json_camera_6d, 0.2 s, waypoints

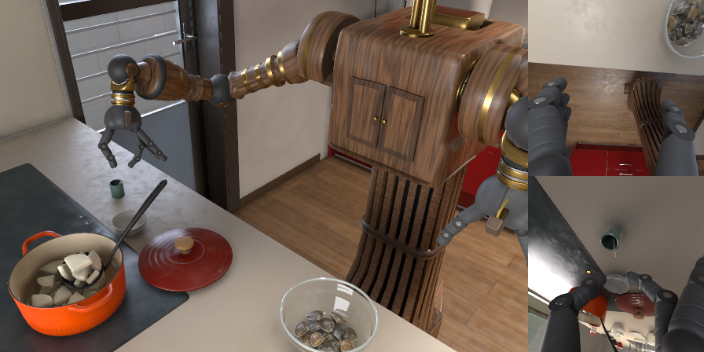R -368 -38 1202, -5 99 16, 86 -3 50, 26, tips 0 -23 145, 23 103 129, 0 21 147, -23 103 129. L 352 129 717, 0 85 53, -72 -37 58, 126, tips 0 76 145, 23 -74 147, 0 -74 147, -23 -74 147. Camera 718, 0 -85 -53
{"right": {"position": [-0.368, -0.038, 1.202], "rotation": [-0.502, -0.165, 0.849, 0.863, -0.035, 0.504], "gripper": 0.026, "thumb": [0.000, -0.023, 0.145], "index": [0.023, 0.103, 0.129], "middle": [0.000, 0.021, 0.147], "ring": [-0.023, 0.103, 0.129]}, "left": {"position": [0.352, 0.129, 0.717], "rotation": [-0.691, 0.385, -0.612, -0.723, -0.369, 0.584], "gripper": 0.126, "thumb": [0.000, 0.076, 0.145], "index": [0.023, -0.074, 0.147], "middle": [0.000, -0.074, 0.147], "ring": [-0.023, -0.074, 0.147]}}

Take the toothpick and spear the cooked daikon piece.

{"right": {"position": [-0.370, -0.031, 1.204], "rotation": [-0.519, -0.163, 0.839, 0.853, -0.038, 0.520], "gripper": 0.026, "thumb": [0.000, -0.023, 0.145], "index": [0.023, 0.103, 0.129], "middle": [0.000, 0.020, 0.146], "ring": [-0.023, 0.103, 0.129]}, "left": {"position": [0.352, 0.128, 0.717], "rotation": [-0.691, 0.385, -0.612, -0.723, -0.369, 0.584], "gripper": 0.126, "thumb": [0.000, 0.076, 0.145], "index": [0.023, -0.074, 0.147], "middle": [0.000, -0.074, 0.147], "ring": [-0.023, -0.074, 0.147]}}
